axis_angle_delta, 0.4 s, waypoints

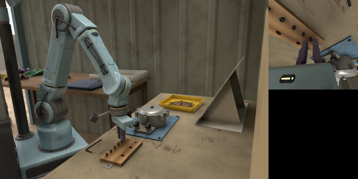R 235 -320 42, 1 -1 -100, 8 100 -1, 15. Base. Camera -103 -985 405, 51 83 -24, 85 -53 -4

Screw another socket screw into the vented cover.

position: 0.1 -0.1 -0.9; rotation: 0.04 0.99 0.11 0.5
base: 0.0 0.0 0.0
